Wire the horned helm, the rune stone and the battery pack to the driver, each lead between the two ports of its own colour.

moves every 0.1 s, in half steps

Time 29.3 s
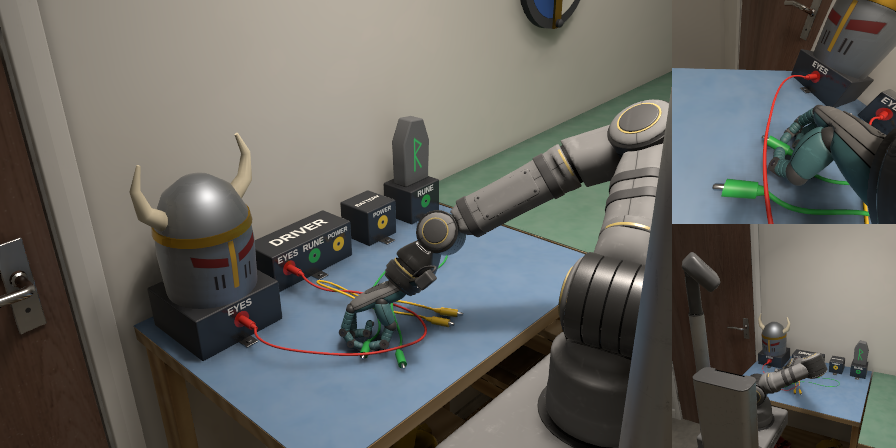C526 R501664470490591459403500525001t515528590i516548592m505536558e600586471

R499464504499516496500t501510494i502488493
R500468508497536490500m500500497
R499472513494554485500
R498474517491566484500
R499474525489570482500m500501498
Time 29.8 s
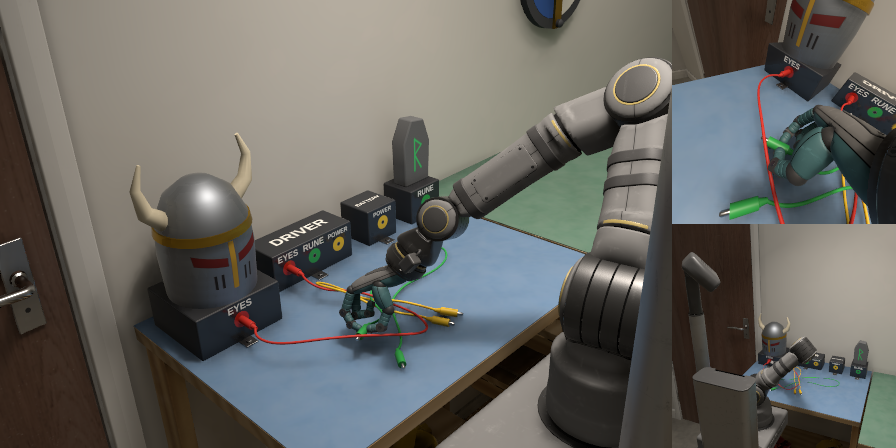C526 R501657472484590460418510556002t515528590i516547592m505536554e594569461

R497476534489572484500
R495480543488572485500
R493482550486572485500
R493486558484572488500
R491488565483572490500e431484467
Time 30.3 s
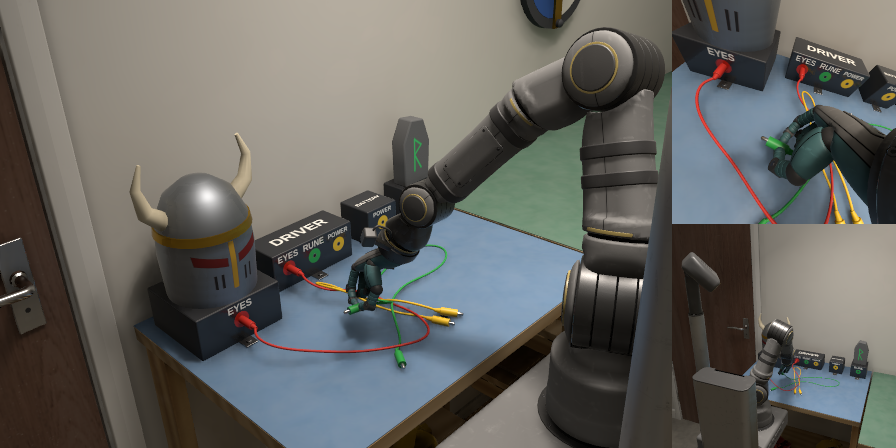C526 R500653482472588462461526589002t515528590i516547592m505537553e576555445

R489490572483572492500t502512494i502488492e441498489
R486494578482574495500t502511495e446508509
R484498583481574497500t502513493i503487491
R483504588481574499500t502516491i504485489
R481508588479572500500t502518490i504483488
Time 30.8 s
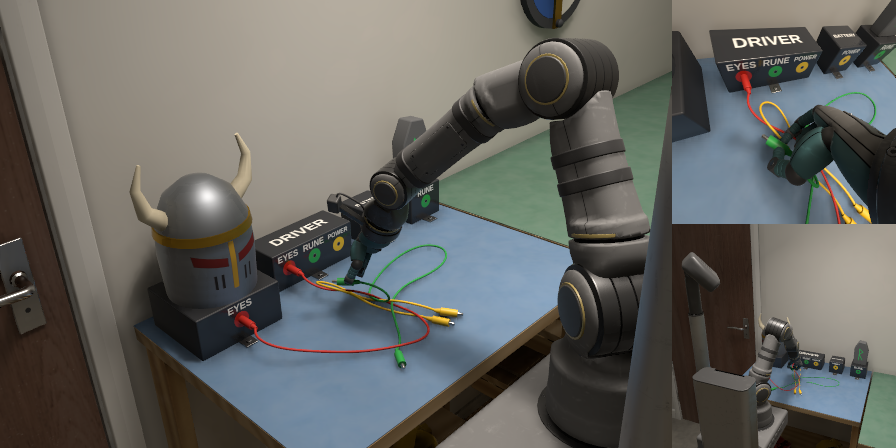C526 R495652501455584470514540590002t516528590i515547592m505537553e564556447

R479512589480572501500t502520488i505481486
R477514583481572505500t502522486i505480484
R478514577483570507500t502523484i505479482
R478512562488562508500
R480510549489552507500
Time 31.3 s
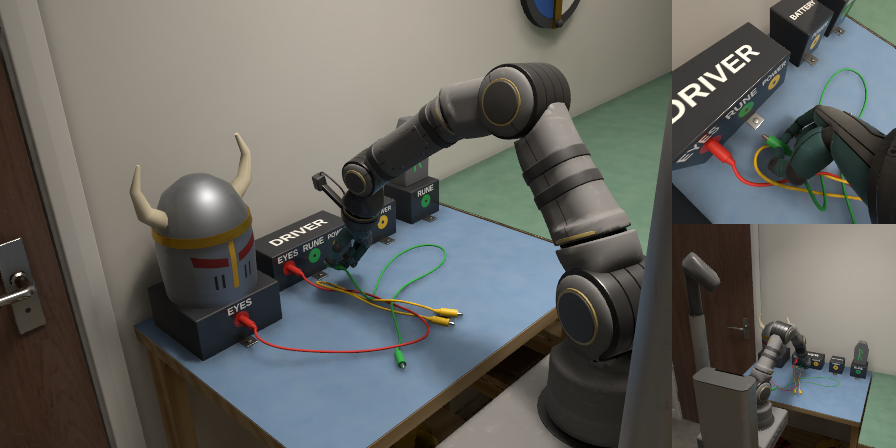C526 R490655518440579486554553565002t516528590i516547592m505537553e554565457

R483510538493536506500
R484508531497520505500
R487506522
R491502513
Rt501519488i504482486m500501499
